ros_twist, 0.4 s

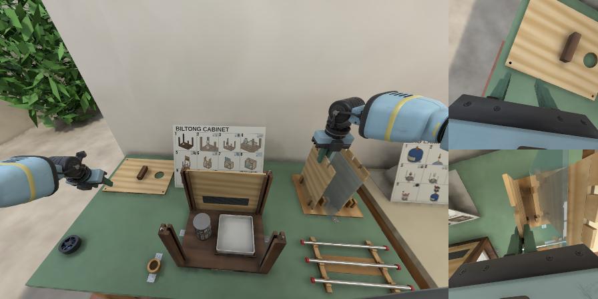R 576 -431 221, 0 -3 -100, -16 -99 3, 6. L 650 473 85, 38 0 -92, 1 -100 0, 50. Base. Head -6 40. Camera 155 -8 660, 76 -7 -64, -10 -100 0

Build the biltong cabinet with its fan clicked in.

right_twist: {linear: {x: 0.000, y: 0.000, z: 0.023}, angular: {x: 0.00, y: 0.00, z: 0.00}}
right_gripper: {position: 0.000}
left_twist: {linear: {x: 0.000, y: 0.000, z: 0.000}, angular: {x: 0.00, y: 0.00, z: 0.00}}
left_gripper: {position: 0.050}
cmd_vel: {linear: {x: 0.000, y: 0.000}, angular: {z: 0.000}}
head: {pan: 0.00, tilt: 0.00}
